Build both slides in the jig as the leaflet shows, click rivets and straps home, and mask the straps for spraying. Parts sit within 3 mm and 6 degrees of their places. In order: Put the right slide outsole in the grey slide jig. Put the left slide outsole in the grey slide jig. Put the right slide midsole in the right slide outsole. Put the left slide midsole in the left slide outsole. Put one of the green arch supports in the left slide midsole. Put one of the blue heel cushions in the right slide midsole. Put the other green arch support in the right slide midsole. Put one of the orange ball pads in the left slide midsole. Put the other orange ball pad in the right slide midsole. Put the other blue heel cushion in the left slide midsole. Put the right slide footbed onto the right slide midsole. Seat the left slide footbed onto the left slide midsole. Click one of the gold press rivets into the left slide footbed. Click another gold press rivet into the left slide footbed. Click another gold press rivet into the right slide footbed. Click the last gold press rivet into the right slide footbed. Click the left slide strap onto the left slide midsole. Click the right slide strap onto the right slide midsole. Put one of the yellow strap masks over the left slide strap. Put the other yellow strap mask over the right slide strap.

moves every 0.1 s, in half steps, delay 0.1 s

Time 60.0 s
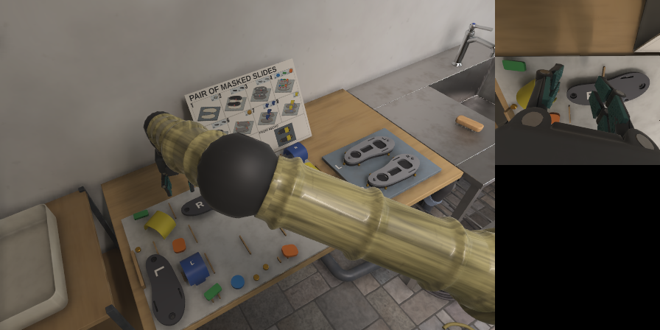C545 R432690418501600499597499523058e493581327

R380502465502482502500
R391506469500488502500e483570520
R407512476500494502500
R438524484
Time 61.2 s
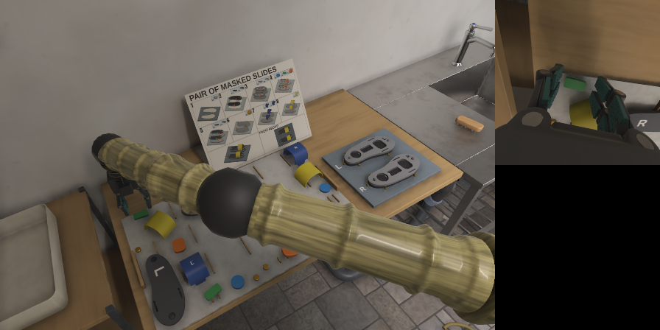C545 R400698409500600500594500535058e488605334

R500500500
hold
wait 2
R498512500500498500500
R498526500500496500500
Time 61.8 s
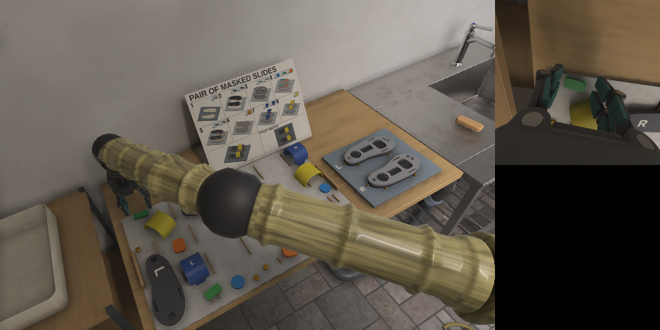C545 R400699409500600500594500535058e488605334

R500530500
R500522500
R500512498
R500504498500500502483
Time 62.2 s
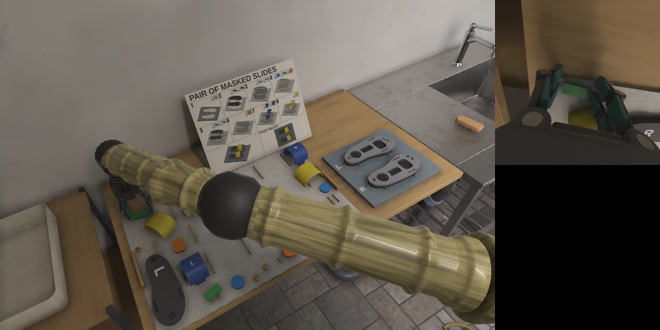C545 R400704409500600500593500537058e488609335

hold
R500500500
hold
R500496500
R502476500
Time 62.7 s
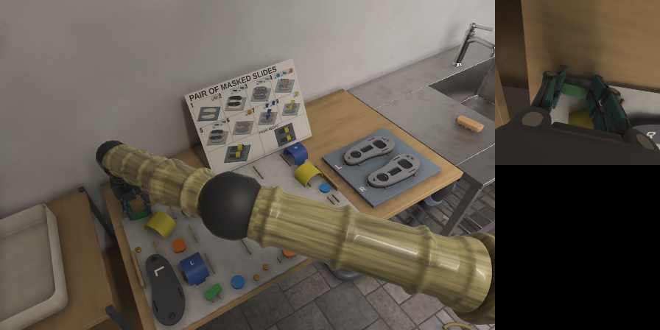C545 R400705409500600500593500537045e488609335

R508456501
R529444508
R554446516e506436475
R585460525
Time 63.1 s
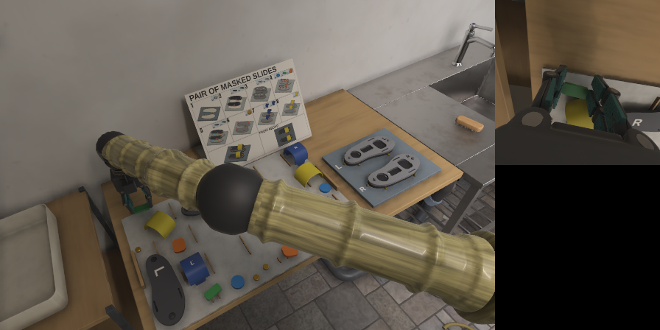C545 R404696410499600500593501537045e489602334

R608476533500498498500
R622486537
R625492539500498498500e521436495
R626496537
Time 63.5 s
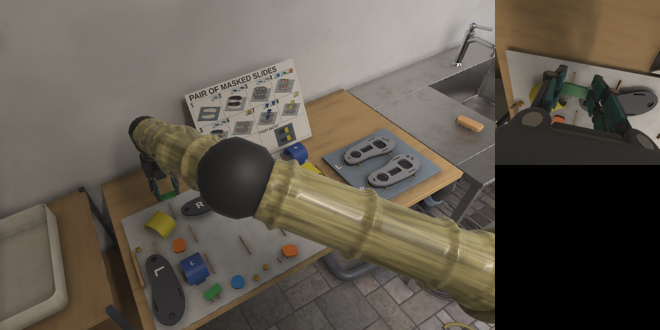C545 R428691417499600500593501538045e492584329

R622496537501498496500
R624494539501496496500
R624494539500496498500e529452523
R626494537e532454527
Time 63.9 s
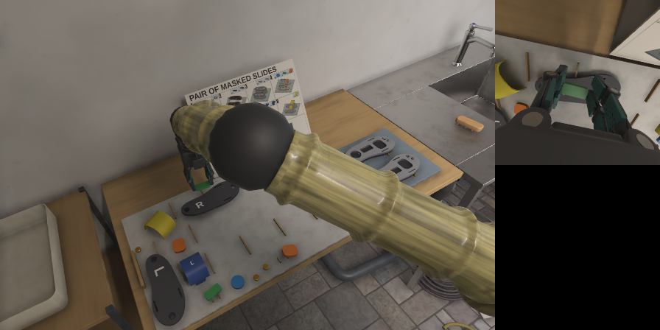C545 R457690427499600500592500540045e500569332

R624494537500498498500e536456532
R624494537500496498500e537460538
R624496539e540460543
R624496539498498498500e541464547
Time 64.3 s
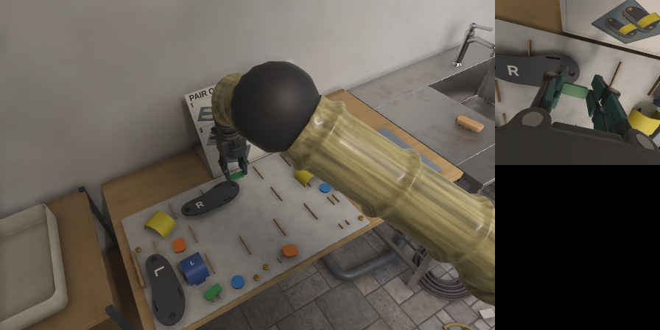C545 R481689434499600500591500542045e506561338

R625494539500496498500e545466549
R624494537500496500500e549466550
R622494537e551470550
R624494537500498498500e553472553
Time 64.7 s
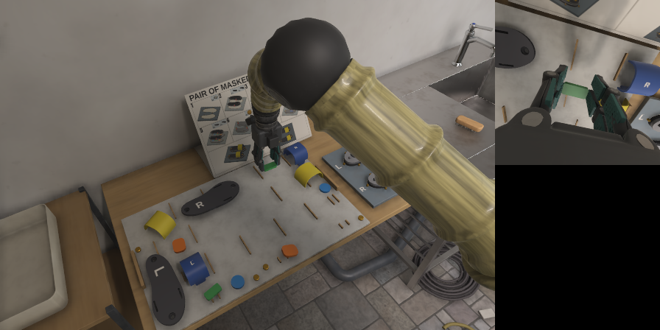C545 R508688442499600500590501544045e516553349

R624496537500496498500e556474555
R624494539e560476556
R622494537500498498500e561480554
R624494537500498498500e565482554
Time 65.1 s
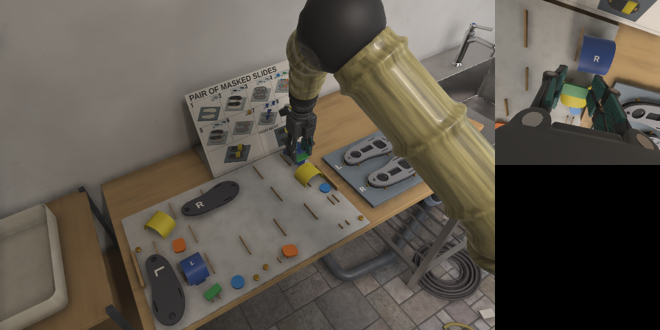C545 R538687451500600500589500546045e533546364

R624494537500496500500e565486552
R624494537e567488553
R622494537500498498500
R622494537
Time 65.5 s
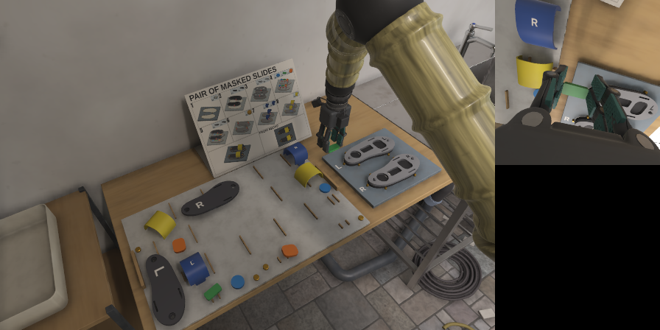C545 R561686459499600500588501548045e544543373

R618496536
R606502532
R587514525e551510540
R556526517502498498500e531518533
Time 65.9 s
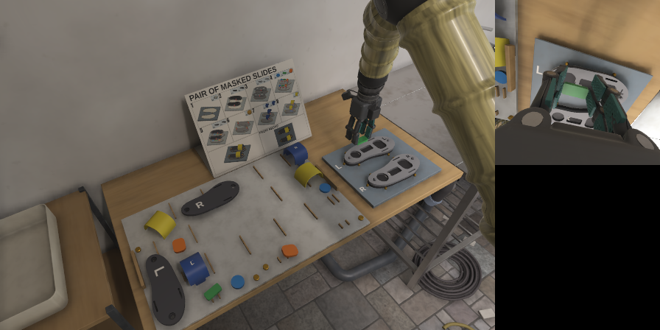C545 R586686466500600499588501548045e560542384

R527534508e516522527
R510528502e505518519
R502516498500500500500
R498510498
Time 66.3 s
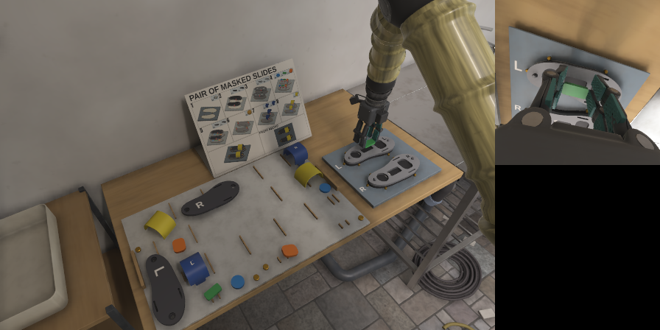C545 R592693468500600500587500549045e565546390

R498508498
R498506500
hold
R500500498
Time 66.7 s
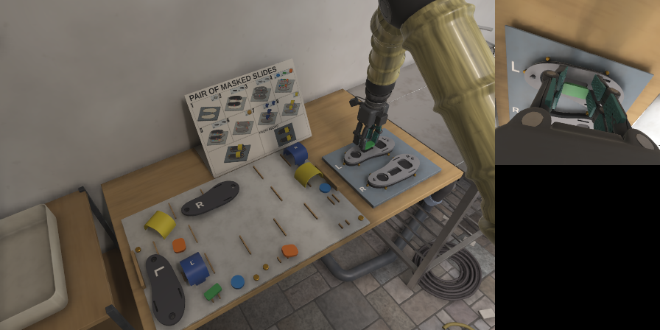C545 R592694468500600500587500549045e566547391

R500500498
hold
hold
hold
R498506500
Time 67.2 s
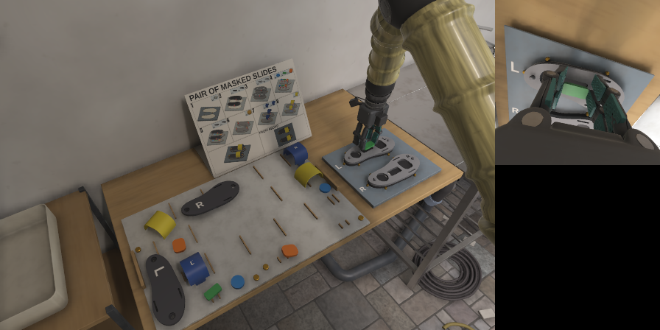C545 R592695468500600500587500549045e566547391

R498514500500502500500
R498514500
R500508500
R500504500
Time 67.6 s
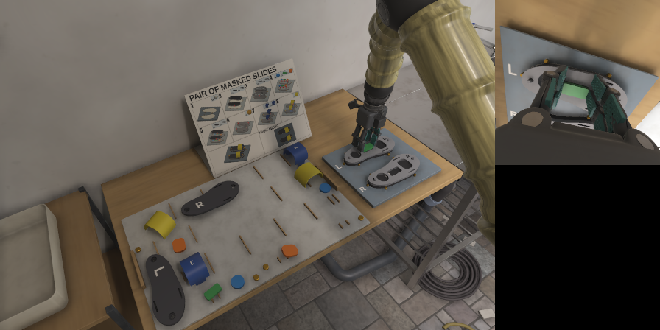C545 R591697468500600500588500548045e566549393

R500502498
R500502498
hold
R498500500
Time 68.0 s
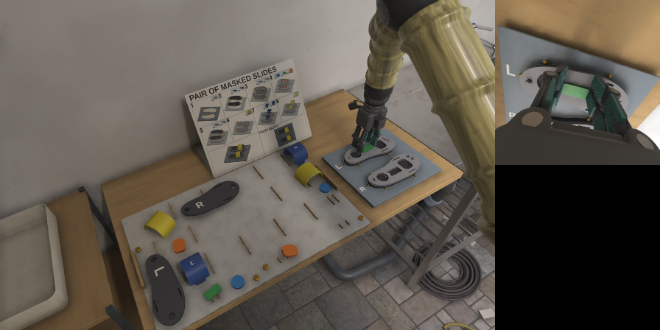C545 R591698468500600500588500548045e566549393

hold
hold
R500498498
R500498498500500500510
R500498498500500500506
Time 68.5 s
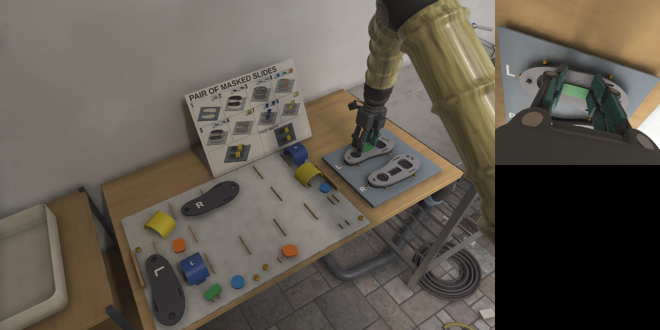C545 R591698468500600500588500548045e566549393

hold
hold
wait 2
R498478498
R493456491
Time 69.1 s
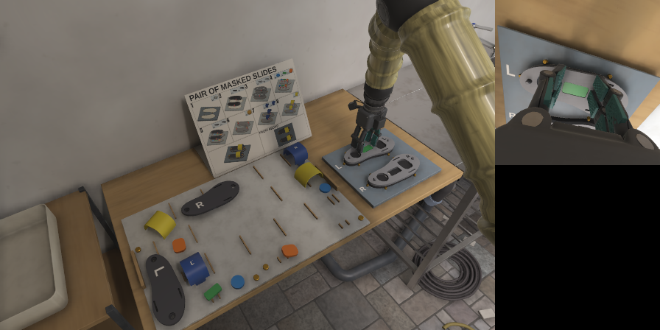C545 R591698468500600500588500548051e566548392

R476450470500498500500e478466458
R455460449500496500495e465464448
R432476427500492500500e461462439
R419490409500484500500e461464437
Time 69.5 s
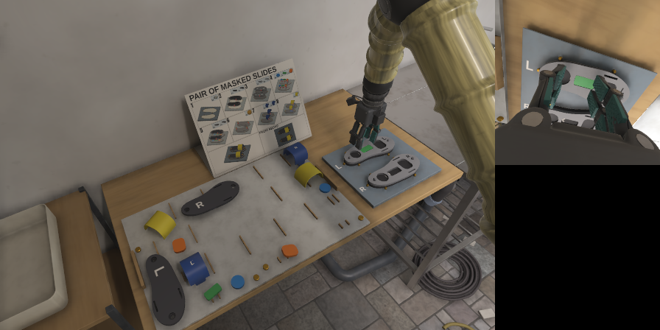C545 R584689461500600500587500550046e560541381

R414498402500476500500
R414500402500472500500
R414502402498468500500
R412500402498466500500e471474439
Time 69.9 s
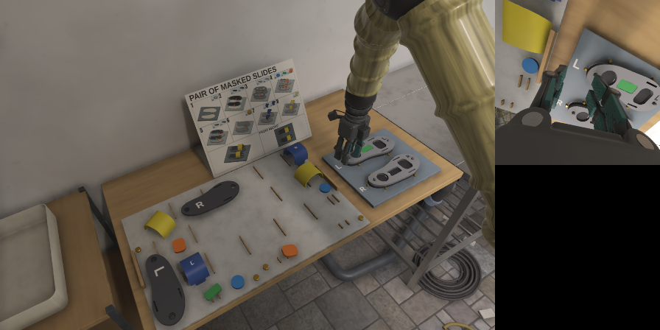C545 R568689443500600501578500562046e555535371

R412500404500464500500e471476437
R412500402500464500500e475478440
R414500402498466502500e477480442
R412500404498466502500
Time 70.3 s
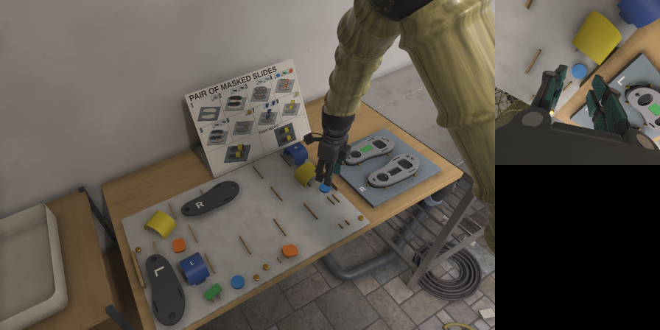C545 R549689422501600501559499581046e548529357

R410500403498464500500
R412500404500464500500
R412502402500464502500e475490438
R412500404498466502500
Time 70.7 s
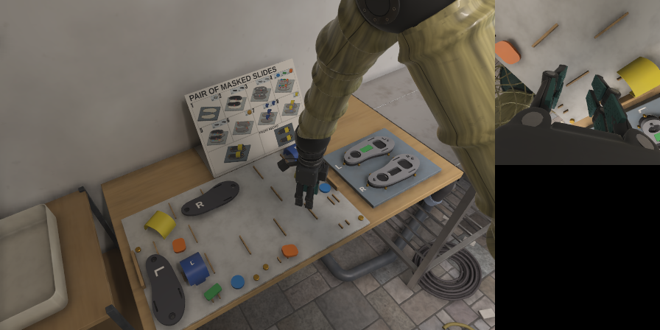C545 R528690398501600501533499594046e540526339

R412500404498466502500
R412500404498466502500
R412502402498464502500e472502433
R412500404500466502500e470506431
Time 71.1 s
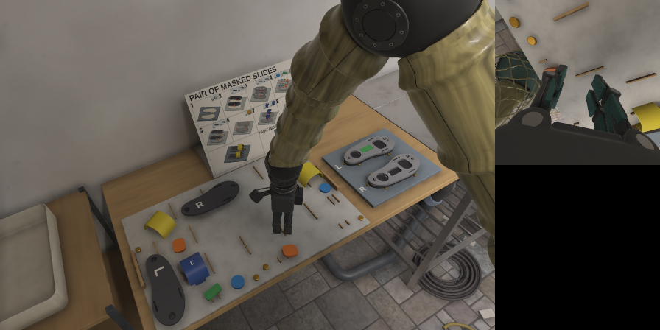C545 R511690380501600500511499599046e535525328

R410500401500470500500e472508431
R412500404498476500500e474510431
R422504415498484502500e473514437
R432510427498492502500e475516450
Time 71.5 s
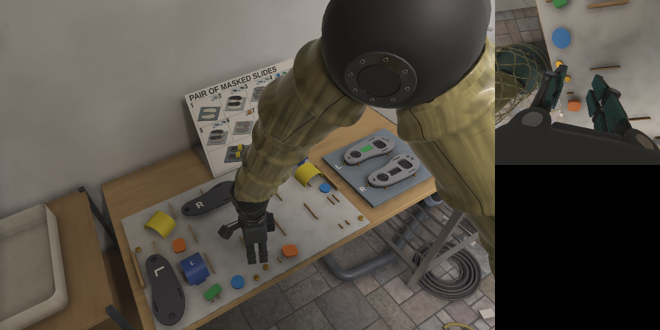C545 R490690357501600501487499599046e526528307

R451522450498496502500e476520474
R470530471
R485528490
R496520499
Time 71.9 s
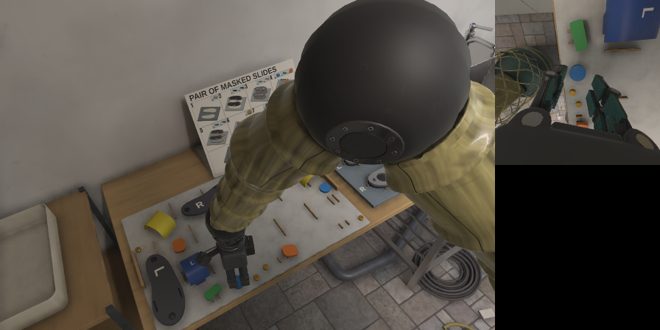C545 R481695347501600500484500599046e522532303

R500512500
R500508500
hold
R500502500
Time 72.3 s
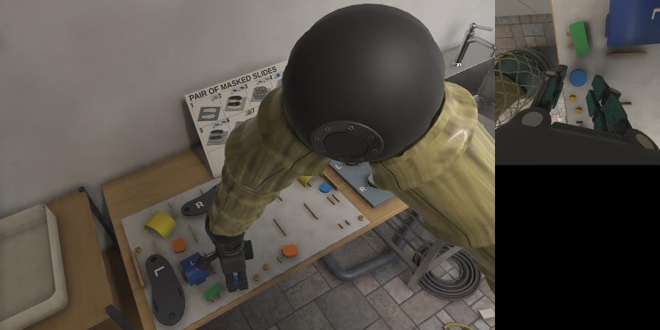C545 R481698347500600500484500599046e520534305

R500502500
hold
hold
hold
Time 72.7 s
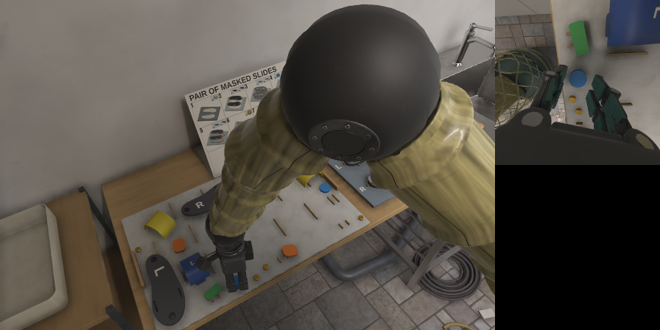C545 R481698347500600500484500599046e520534306

R500512500
R500524500
R500526500
R500520502
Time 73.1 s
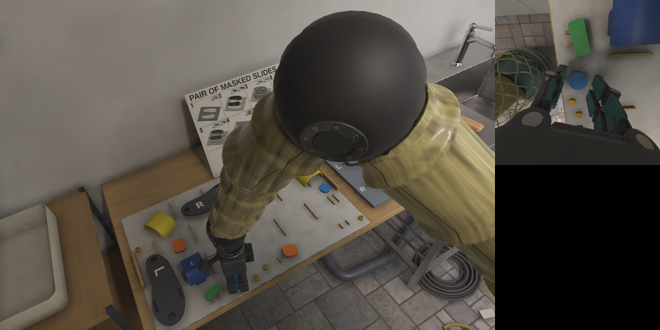C545 R481702347500600500484500599046e519536307

R500510500
R500504498500500500483
hold
hold
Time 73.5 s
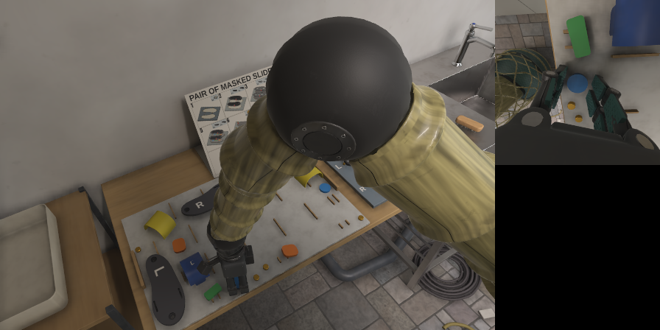C545 R481704347500600500484500599043e517537309

R500500500
R500496500
R502478500
R507460505
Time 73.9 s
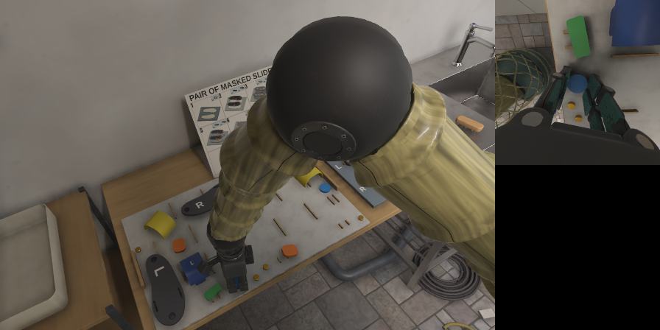C545 R481703347500600500484500599032e517537309

R528452518
R549456534
R573470552e545464539
R593484567e546470560
